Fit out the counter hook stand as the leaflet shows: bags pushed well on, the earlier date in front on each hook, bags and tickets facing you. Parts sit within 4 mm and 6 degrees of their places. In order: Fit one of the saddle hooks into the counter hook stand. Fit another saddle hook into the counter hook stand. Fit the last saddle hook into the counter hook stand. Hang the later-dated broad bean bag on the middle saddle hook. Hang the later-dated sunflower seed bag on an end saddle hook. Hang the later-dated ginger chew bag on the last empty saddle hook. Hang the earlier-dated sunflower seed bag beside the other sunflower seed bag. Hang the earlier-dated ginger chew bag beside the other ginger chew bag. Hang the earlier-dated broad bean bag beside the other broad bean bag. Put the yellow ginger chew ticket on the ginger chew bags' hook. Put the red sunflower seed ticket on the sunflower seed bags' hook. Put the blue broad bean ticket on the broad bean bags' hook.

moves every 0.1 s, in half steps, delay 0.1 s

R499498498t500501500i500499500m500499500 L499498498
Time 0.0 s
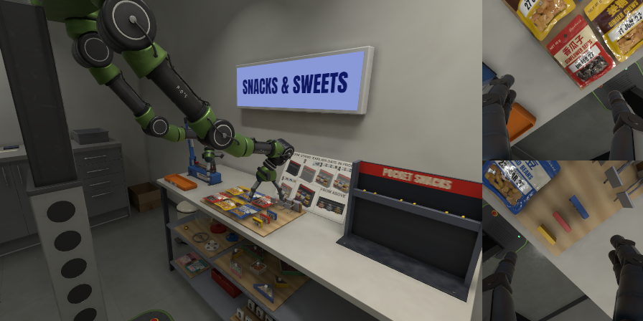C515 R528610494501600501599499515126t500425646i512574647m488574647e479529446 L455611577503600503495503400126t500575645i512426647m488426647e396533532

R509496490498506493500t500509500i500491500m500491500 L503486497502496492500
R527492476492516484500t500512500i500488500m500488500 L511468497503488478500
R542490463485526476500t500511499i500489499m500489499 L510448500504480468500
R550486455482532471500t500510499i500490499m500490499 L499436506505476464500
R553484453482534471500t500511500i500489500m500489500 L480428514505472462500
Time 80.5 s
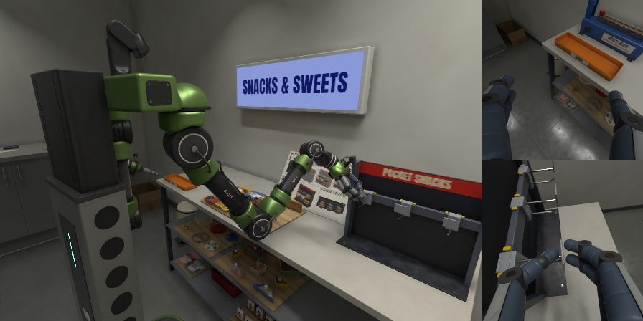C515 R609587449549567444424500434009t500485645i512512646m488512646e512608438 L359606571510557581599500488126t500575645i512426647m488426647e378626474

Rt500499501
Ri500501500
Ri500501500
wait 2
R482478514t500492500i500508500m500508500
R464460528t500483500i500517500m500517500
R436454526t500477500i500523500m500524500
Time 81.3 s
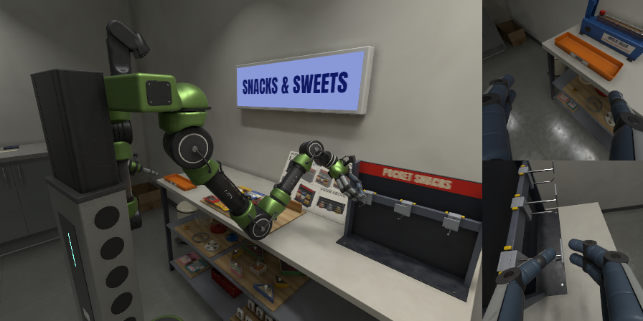C515 R608586450549567444424500434022t500480646i512519646m488519647e512608438 L359606571510557581599500488126t500575645i512426647m488426647e378626474

R414462508t500474500i500526500m500527500
R401476490500496500500t500473500i500527500m500527500
R404492481500488502500t500474500i500526500m500526500
R424508482500476502500t500483499m500517499
R448520487500466500500
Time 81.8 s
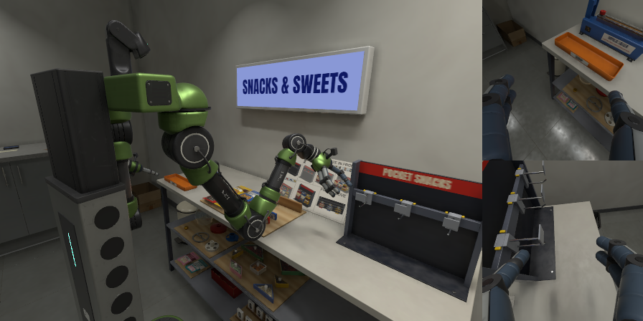C515 R591580451552567446427500431102t500440646i512558647m488559648e507610440 L359606571510557581599500488126t500575645i512426647m488426647e378626474

R468526494500460500500
R478530499500456500500
R482530500500452500500
R482532500500452498500
R482530500500450498500
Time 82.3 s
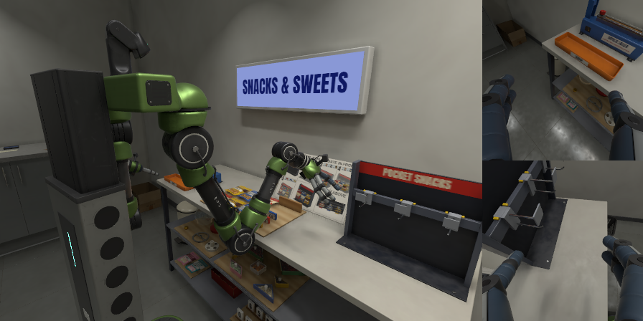C515 R585586451565566463451500413111t500435645i512563647m488564647e497618431 L359606571510558581599500488126t500575645i512426647m488426647e378626474

R482532500500450498500
R484532500500450498500
R484532500500452500500
R484530500500452500500
R484530500500452500500
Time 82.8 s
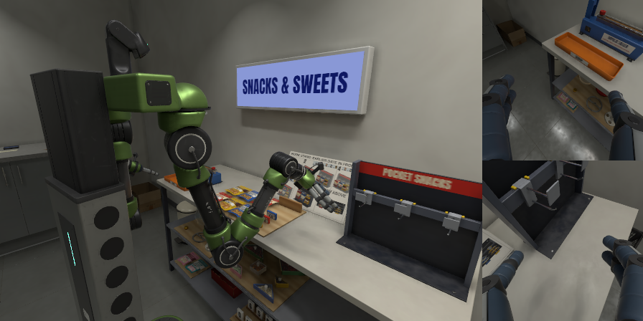C515 R582593452575566488484500401111t500435645i512563647m488564647e488622421 L359606571510557581599500488126t500575645i512426647m488426647e378626474

R484532500502452499500
R485532501502452499500
R485532501502450499500
R485530501500450500500
R485530501500450500500
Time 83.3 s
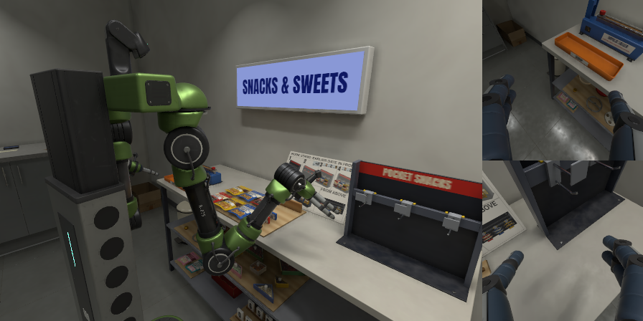C515 R579599453575565515519501402111t500435645i512563647m488564647e482624415 L359606571510557581599500488126t500575645i512426647m488426647e378626474

R485532503500452500500
R482530508500454500500
R480528516500458502500
R475524525497460503500
R473522537496464507500
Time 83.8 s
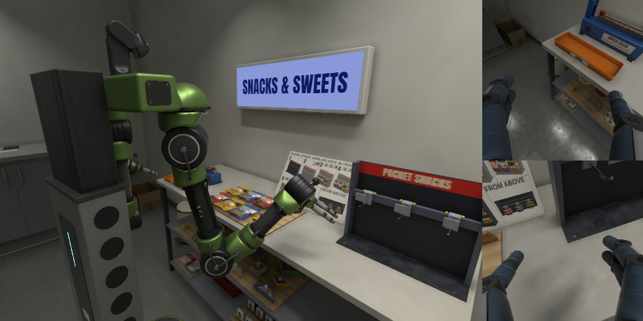C515 R576606455566565538549500413111t500435645i512563647m488564647e481624413 L359606571510557581599500488126t500575645i512426647m488426647e378626474

R467522550494470509500
R462520563491474510500
R457516576488480514500
R453512585488484516500
R447510598486488517500
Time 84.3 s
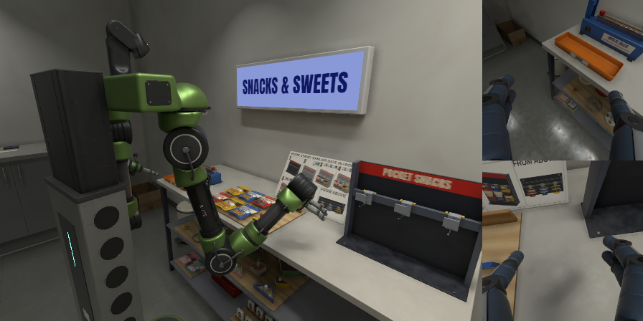C515 R568610468553572545565500424111t500435645i512563647m488564647e484624415 L359606571510557581599500488126t500575645i512426647m488426647e378626474

R443510610483492519500
R440508619483496519500
R437506623483498520500
R437506625483500520500
R436506627481498520500
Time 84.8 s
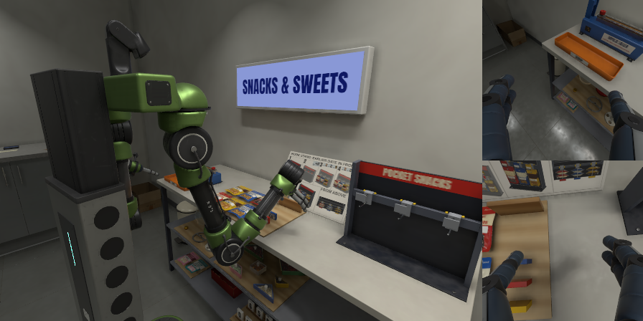C515 R557613491541583538569500427111t500435645i512563647m488564647e488622423 L359606571510557581599500488126t500575645i512426647m488426647e378626474

R436506628481498520500
R436504628481498520500
R434504626483500520500
R436504627483500520500
R436506627483500520500
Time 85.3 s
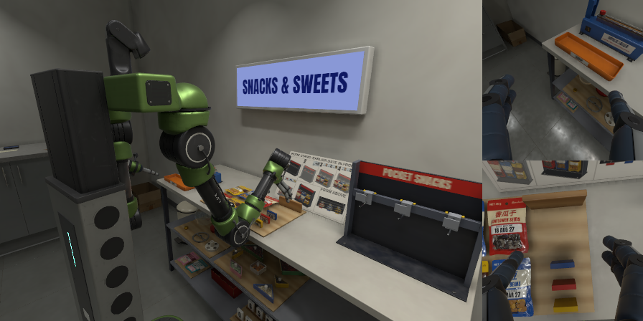C515 R543615517528593525569499427111t500435645i512563647m488564647e493617440 L359606571510558581599500488126t500575645i512426647m488426647e378626474

R436506627481500520500
R436506627481498520500
R436506627481498520500
R436506627483498520500
R436506627483500520500
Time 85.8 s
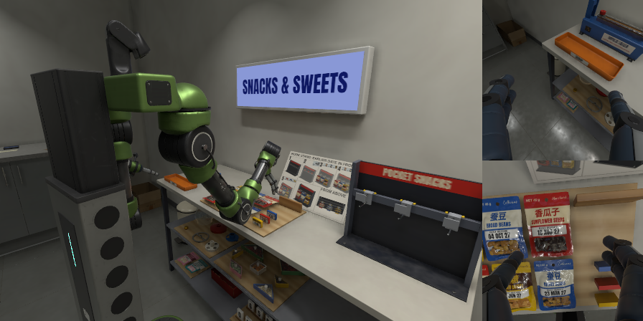C515 R530617543514598511569499428111t500435645i512563647m488564647e495606459 L359606571510558581599500488126t500575645i512426647m488426647e378626474

R436506627483500520500
R439508623483500520500
R444518610485500519500
R455532590488500516500
R471554559
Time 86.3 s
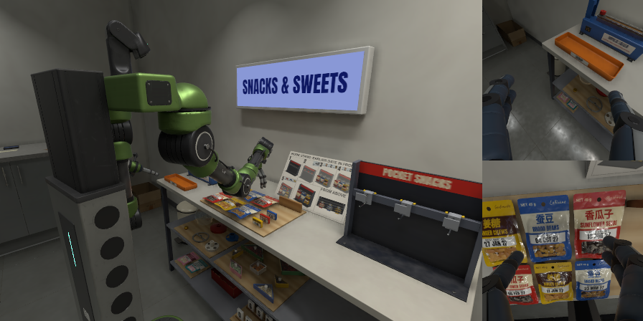C515 R518619569499600498569499428111t500435645i512563647m488564647e496588480 L359607572510558581599500488126t500575645i512426647m488426647e378626474

R485570529
R496558509500500502500
R500534500
R500512498502500500500
R500502498
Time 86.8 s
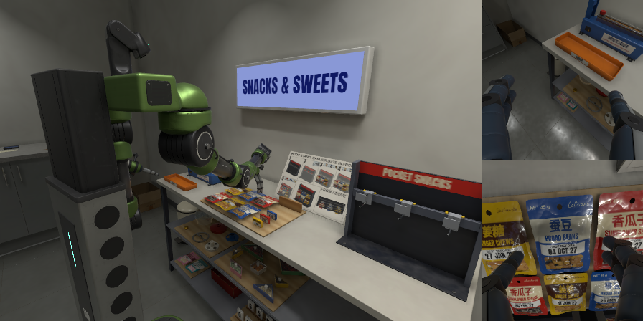C515 R515630574496600495570499428111t500435645i512563647m488564647e495581485 L359606571510558581599500488126t500575645i512426647m488426647e378626474

hold
hold
hold
R501498496
R501498494
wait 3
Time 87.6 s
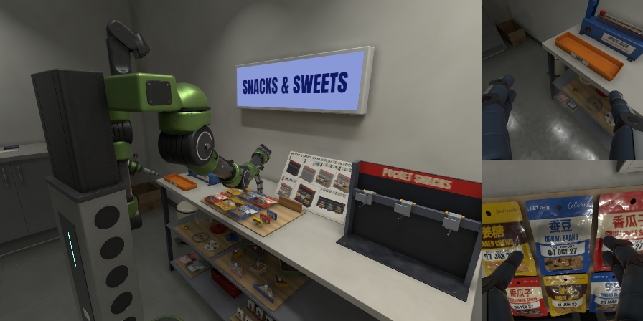C515 R515630574496600495570500428111t500435645i512563647m488564647e495581485 L359607572510558581599500488126t500575645i512426647m488426647e378626474

R496516493500502500500t500501500
R493532488t500505501i500497501m500496501
R491542487t500502500i500499500m500498500
R494540490500502500500t500505501i500497501m500496501
R496540493t500499500i500500499m500501500
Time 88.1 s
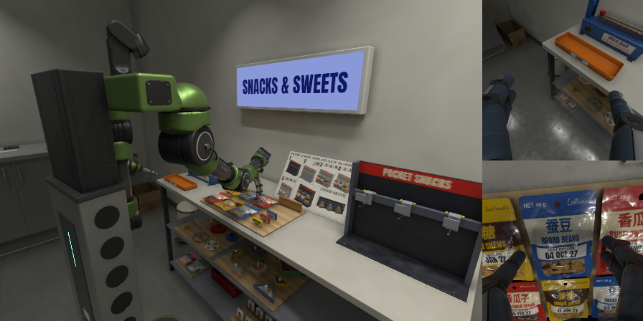C515 R514635573496600495569499428106t500438646i512562647m488561647e495584483 L359607571510558581599500488126t500575645i512426647m488426647e378626474

R497538495m500501500
R499526496
hold
Rm500501499
hold
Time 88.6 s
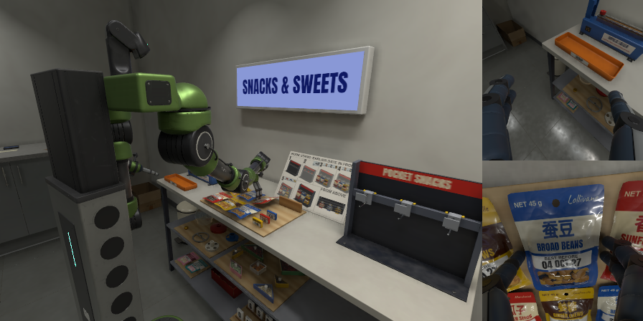C515 R513640573496600495568499427107t500437646i512562646m488561647e494585483 L359606571510557581599500488126t500575645i512426647m488426647e378626474

Rm500502499
Rt500499499
Rt500499500i500494500m500495500
Rm500494500
Rm500494500
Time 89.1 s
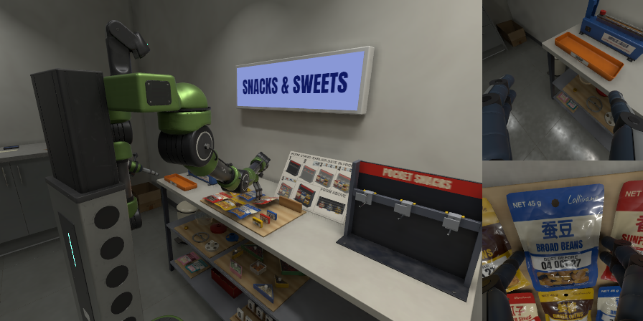C515 R514640572496600495568499427106t500437645i512560646m488559646e494585483 L359607571510558581599500488126t500575645i512426647m488426647e378626474

Ri500494500m500494500
Ri500493501m500499501
R498500500500500500500
Ri500493501
Ri500493501
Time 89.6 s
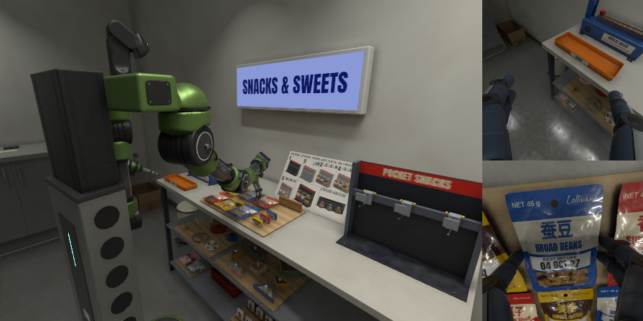C515 R514641572496600495568499427104t500436646i512558646m488556647e494585483 L359606571510557581599500488126t500575645i512426647m488426647e378626474

Rm500501500
Ri500493501
hold
Ri500498501
Rt500505501i500495501m500497500
hold
Ri500494501
hold
Ri500493501
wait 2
R500498498i500494501
R500496498
R499492498t500503500i500495500
R499486498t500502500
R499458498
R501430496
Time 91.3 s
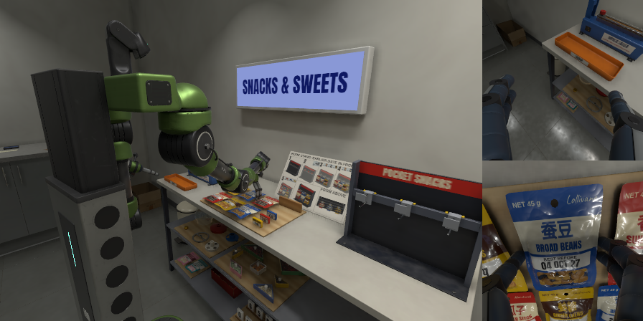C515 R513640573496600495568499427100t500438646i512555646m488555647e494585483 L359607572510558581599500488126t500575645i512426647m488426647e378626474

R505414489502500499500t500503500m500498500
R512414476503500497500
R522428452506500493500
R533444430509500490500t500503501i500497501
R546464404514500485500
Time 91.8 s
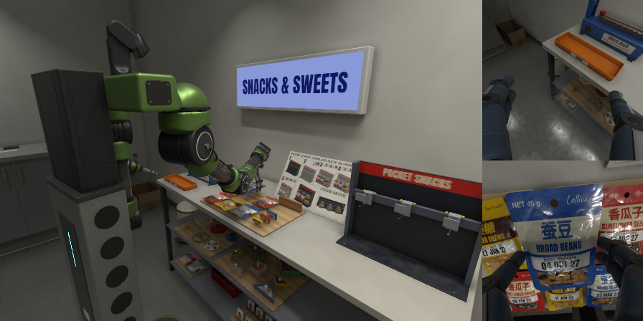C515 R515625570498600497568499427098t500439645i512554646m488555647e494587481 L359607572510558581599500488126t500575645i512426647m488426647e378626474

R554476388516500483500
R558484378517500481500
R557488382517500481500
R542492413512500486500
R522496450
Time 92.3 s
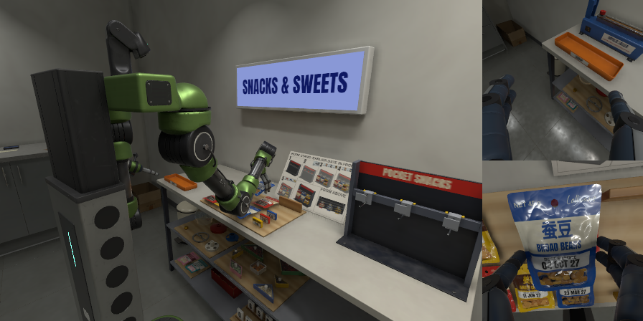C515 R525620551508599507568500427098t500439646i512554647m488554647e494603464 L359606571510558581599500488126t500575645i512426647m488426647e378626474

hold
hold
R500498498
hold
B501496496
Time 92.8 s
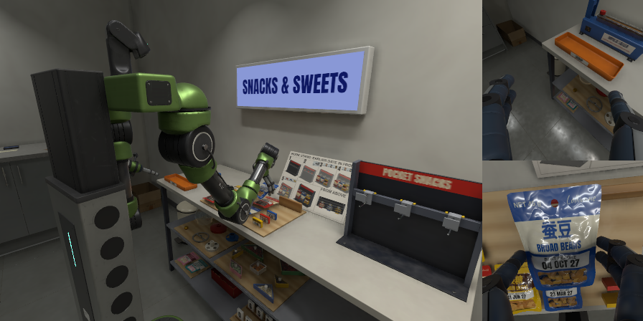C515 R529619543513599511568499427097t500439646i512554647m488554647e494606460 L359607572510558581599500488126t500575645i512426647m488426647e378626474

B504484484
B507469469
B509458459
B510455456
B509460462
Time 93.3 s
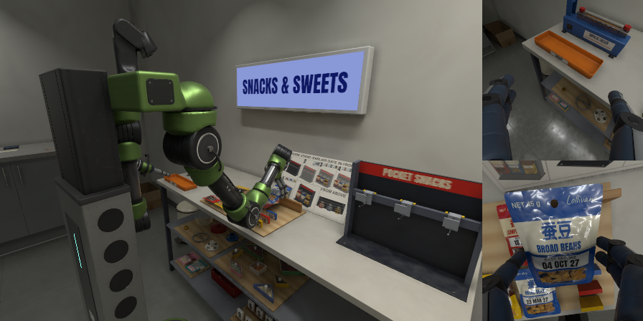C515 R549619528514599510562499422097t500440646i512553647m488554647e507606448 L381607570517558580598500480126t500575645i512426647m488426647e393626471

B506474475
hold
hold
hold
hold
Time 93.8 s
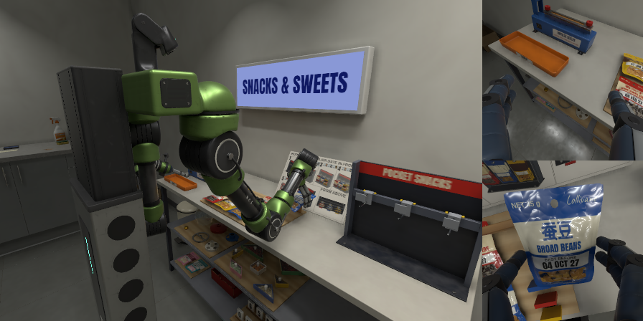C515 R567619511514599509556499417097t500440646i512553647m488554647e519606435 L404606566523557579596500472126t500575645i512426647m488426647e407626467

hold
hold
Ri500497500
hold
hold
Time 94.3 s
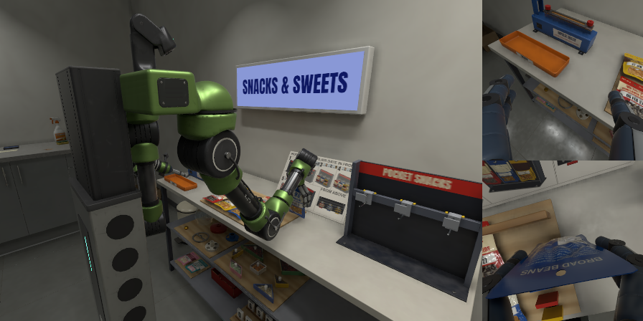C515 R567619511514599509556499417096t500440646i512553647m488554647e519606435 L404606566523557579596500472126t500575645i512426647m488426647e407626467

hold
Rm500499500
hold
hold
R503492455509496488500
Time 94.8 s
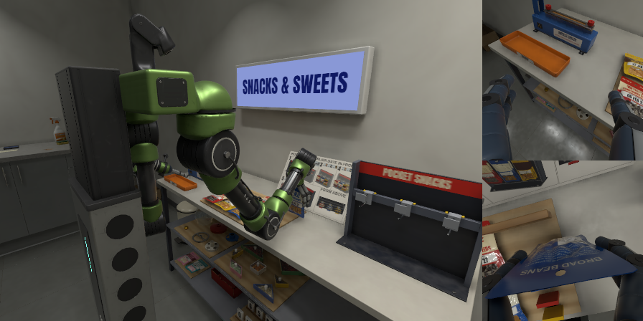C515 R567619511515599509556499417096t500440646i512553647m488553647e519606435 L404606566523558579596500472126t500575645i512426647m488426647e407626467

R507486413520494476500
R511482377526492467500
R512478365529490466500
R513478363529490464500
R514480366527490463500
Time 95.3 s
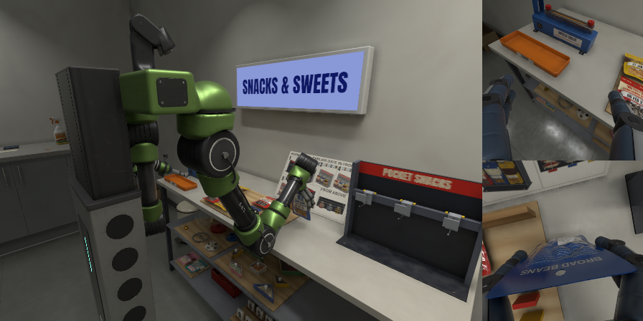C515 R569617496529593522559501419096t500440646i512553647m488553647e513615421 L404606566523557579596500472126t500575645i512426647m488426647e407626467

R514480366527490463500
R514480366527490463500
R516482366527490463500
R523484370527492465500t500502500
R537486375524494471500
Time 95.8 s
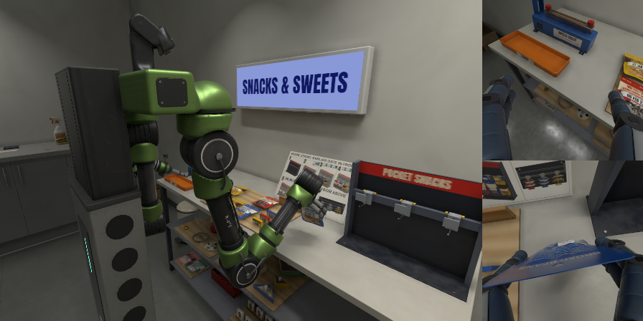C515 R573612469548576543565501424095t500440646i512553647m488553647e498624400 L404606566523557579596500472126t500575645i512426647m488426647e407626467

R552488381521494474500i500497500m500499500
R567490387517496480500t500501500
R580494390514498483500t500501500i500498500m500498500
R590494392512500486500t500503500i500496500m500495500
R592494393512500486500i500496500
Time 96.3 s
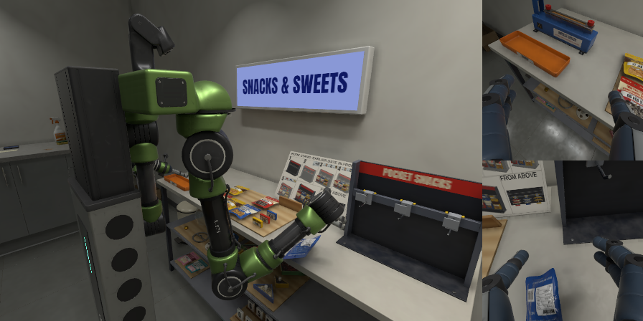C515 R584610445558559556569500427091t500442646i512549647m488552647e493625393 L404606566523558579596500472126t500575645i512426647m488426647e407626467

R593494395511500488500t500503500i500496500m500495500
R585496405511502488500t500503500i500495500m500495500
R555496435t500503500i500495500m500495500
R527498465t500503500i500495500m500495500
Rt500503500i500495500m500495500
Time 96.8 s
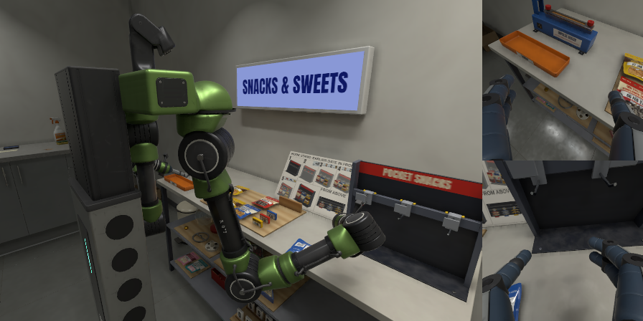C515 R602609425562550560569501428080t500447646i512543647m488545647e505623389 L404606566523557579596500472126t500575645i512426647m488426647e407626467

Rt500503500i500495500m500495500
R498498500t500503500i500495500m500495500
R498498500500500500500t500504500i500495500m500495500
Ri500495500m500495500
Rt500504500i500495500m500495500
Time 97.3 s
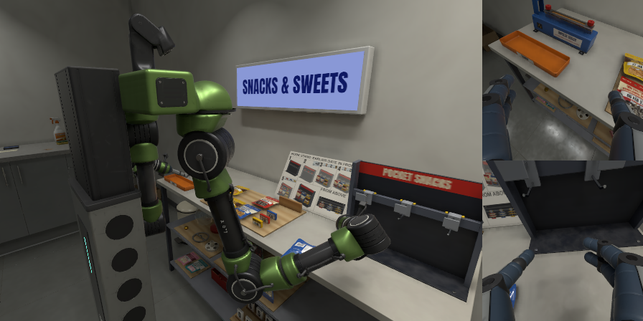C515 R603609424563549560569500427068t500451646i512536647m488538647e505623388 L404606566523557579596500472126t500575645i512426647m488426647e407626467

Rt500504500i500495500m500495500
Rt500504500i500495500m500495500
Rt500504500i500494500m500495500
Rt500504500i500494500m500495500
Rt500504500i500494500m500495500
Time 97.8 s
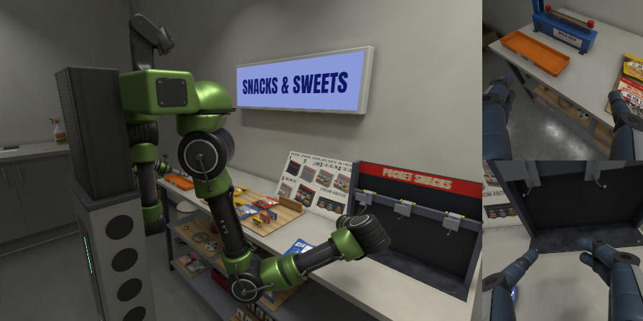C515 R603609424563549560569500427055t500457646i512529647m488531647e505623388 L404606566523557579596500472126t500575645i512426647m488426647e407626467

Rt500505500i500494500m500495500
Rt500505500i500494500m500495500
Rt500505500i500494500m500495500
Rt500505500i500494500m500495500
Rt500506500i500494500m500495500
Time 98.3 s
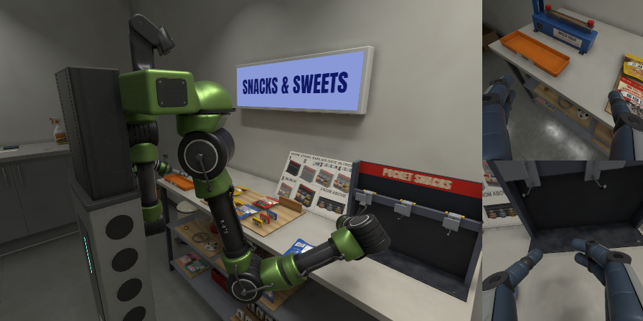C515 R603609424563549560569500427040t500464646i512520647m488523647e505623388 L404606566523557579596500472126t500575645i512426647m488426647e407626467

Rt500506500i500494500m500495500
Rt500506500i500494500m500495500
Rt500506500i500494500m500495500
Rt500506500i500494500m500495500
Rt500506500i500494500m500495500
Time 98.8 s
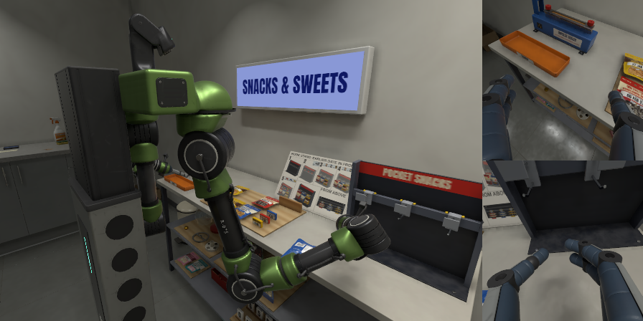C515 R603609424563549560569500427024t500472646i512511647m488516647e505623388 L404606566523557579596500472126t500575645i512426647m488426647e407626467

Rt500506500i500495500m500494500
Rt500506500m500494500
Rt500506499i500498499m500494499
Rt500506499m500494499
Rt500506500m500496500
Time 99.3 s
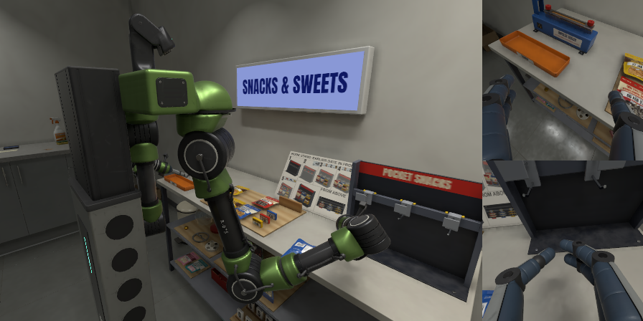C515 R603609424563549560569500427007t500482646i512504647m488508647e505623388 L404606566523557579596500472126t500575645i512426647m488426647e407626467

R494500501t500501500i500510500m500508500
R471504518495500505500t500491500i500519500m500518500
R443512540489498512500t500482500i500523500m500525500
R420516557484498515500t500476500i500526500m500526500
R408518564481496518500t500474500i500528500m500528500
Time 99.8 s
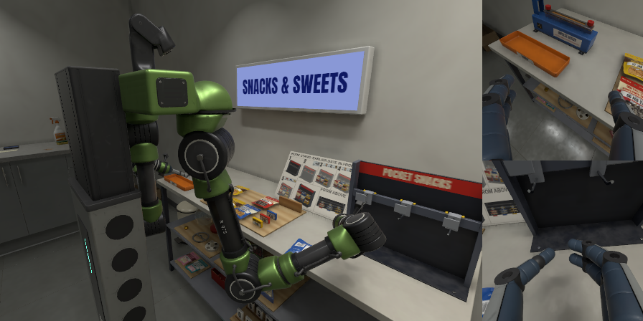C515 R600610426562552559569500427025t500477646i512519646m488520646e503623389 L404606566523557579596500472126t500575645i512426647m488426647e407626467

R405518568481496518500t500473500i500529500m500528500
R405518568481496518500t500474500i500528500m500528500
R405520568483498519500
R408520564483498519500t500491499
R431514547488498514500
